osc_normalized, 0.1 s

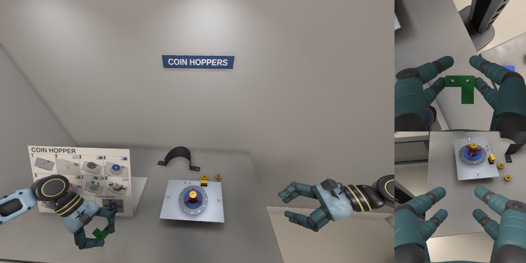R 286 -301 227, 20 76 -62, 97 -26 0, 38, tips 19 -27 131, 19 27 131, -19 27 131, -19 -27 131. L 311 279 114, -30 -42 -86, -82 57 0, 20, tips 19 20 129, 19 -16 128, -19 -28 131, -19 28 131. Base. Camera 137 -9 662, 77 -8 -63, -11 -99 0

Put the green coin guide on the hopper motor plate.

[0.000, 0.000, 0.000, 0.000, 0.000, 0.000, 0.33, 0.000, 0.000, 0.000, 0.000, 0.000, 0.000, 0.000, 0.000, 0.000, 0.000, 0.000, 0.000, -0.005, -0.126, 0.000, 0.003, 0.002, 0.202, 0.65, 0.000, 0.000, 0.000, 0.000, 0.000, 0.000, 0.000, 0.000, 0.000, 0.000, 0.000, 0.000, 0.000, 0.000, 0.000]
